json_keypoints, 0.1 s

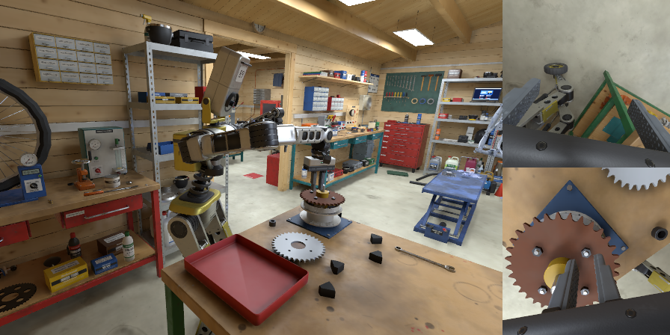R 500 -62 167, 0 0 -100, -86 -51 0, 21. L 242 437 213, 0 0 -100, 98 -19 0, 110. Base. Camera 503 -1074 500, -25 93 -26, 96 27 3
{"right": {"points": [499.8, -61.4, 287.1, 517.0, -51.3, 167.1, 482.1, -72.3, 167.2]}, "left": {"points": [241.9, 436.4, 332.8, 305.4, 423.9, 212.6, 177.9, 449.2, 213.0]}, "base": [0.0, 0.0, 0.000]}

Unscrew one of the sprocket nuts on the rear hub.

{"right": {"points": [498.4, -61.5, 287.0, 516.6, -51.2, 167.1, 481.6, -72.0, 166.9]}, "left": {"points": [241.6, 436.6, 332.5, 305.0, 424.0, 212.3, 177.5, 449.3, 212.7]}}
